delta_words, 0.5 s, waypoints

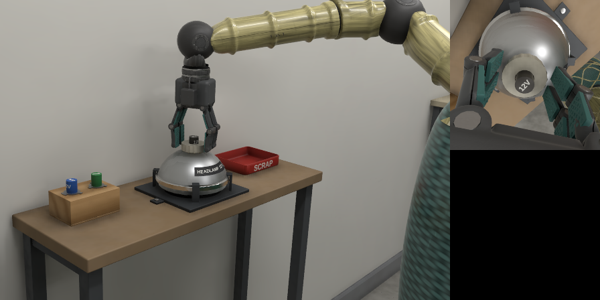R -56 342 1243, 0 100 1, 95 0 -32, 68. Camera 466, 1 28 96, 100 -5 0

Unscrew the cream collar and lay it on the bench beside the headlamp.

R right 0 cw 2 close 23
